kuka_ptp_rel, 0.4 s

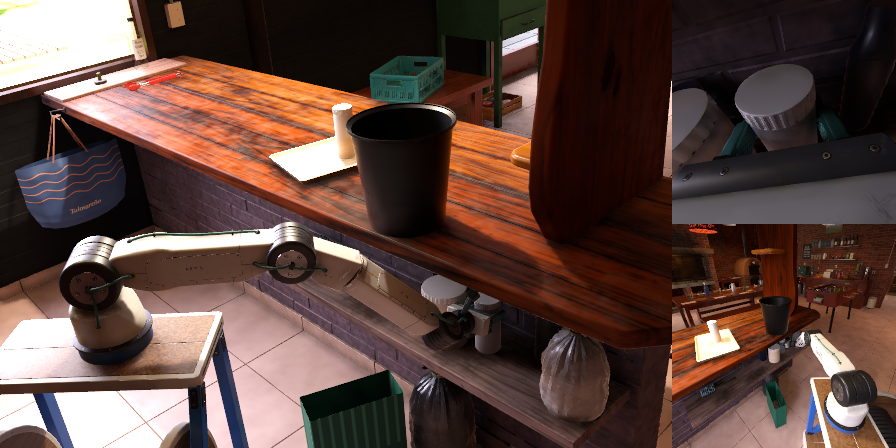R joints 81 86 48 -65 -46 42, 529 -917 149, 76 -59 -28, -61 -79 0, 64. Camera -1028 -737 1249, 88 11 -46, 7 -99 -10

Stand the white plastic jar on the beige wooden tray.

PTP_REL {A1 2.50, A2 -13.09, A3 25.71, A4 6.51, A5 -7.33, A6 -13.28}
GRIP(51.4)
